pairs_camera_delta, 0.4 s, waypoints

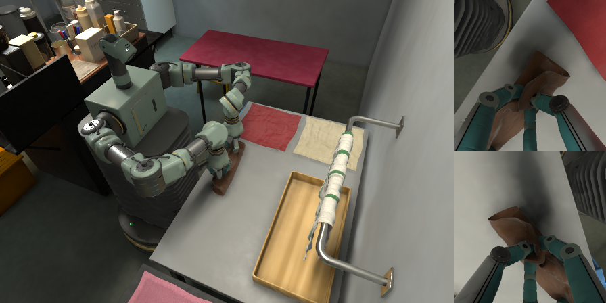R -33 98 1197, 4 68 73, -15 -72 68, 10, tips 0 0 147, 10 10 148, -21 12 143. L 26 -25 1311, 4 68 73, 70 -54 47, 13, tips 0 -2 146, 10 -10 148, -23 -14 144. Base. Camera 1769, -4 -68 -73

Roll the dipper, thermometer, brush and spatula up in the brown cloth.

R: position x=-4 y=+2 z=+0 grip=+18 thumb thumb_x=+0 thumb_y=-23 thumb_z=+0 index index_x=+14 index_y=+4 index_z=-2 middle middle_x=-7 middle_y=+4 middle_z=+3 | L: position x=-2 y=-1 z=+5 rotation rx=+0.0 ry=+0.0 rz=+0.0 grip=+17 thumb thumb_x=+0 thumb_y=+27 thumb_z=+2 index index_x=+14 index_y=-4 index_z=-1 middle middle_x=-5 middle_y=-3 middle_z=+3
